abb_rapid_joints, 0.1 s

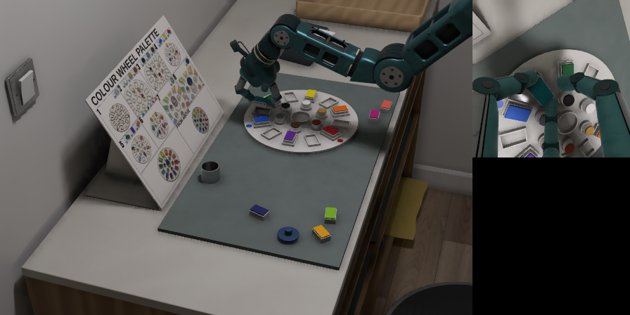R joints 1 34 75 -1 -71 141, 637 -73 68, 7 -42 -91, -88 -46 14, 33, tips 0 -29 152, 15 9 148, -24 14 152. Torso joints 715. Base. Camera 104 1583 1121, 28 -76 -58, -94 -33 -3
MoveAbsJ [1.1,34.0,74.9,-0.7,-70.8,141.1], vmax, fine, tool0;
g_MoveTo 32.9;
Set_thumb [0.0,-29.2,152.1];
Set_index [14.7,8.5,148.1];
Set_middle [-24.3,14.0,151.7];
Set_torso [714.9];
Set_base [0.0,0.0,0.0];

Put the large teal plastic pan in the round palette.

MoveAbsJ [1.0,33.7,75.1,-0.8,-70.4,141.0], vmax, fine, tool0;
g_MoveTo 17.9;
Set_thumb [0.0,-20.4,149.1];
Set_index [15.2,9.0,148.2];
Set_middle [-13.8,7.9,147.7];
Set_base [0.1,0.0,0.0];
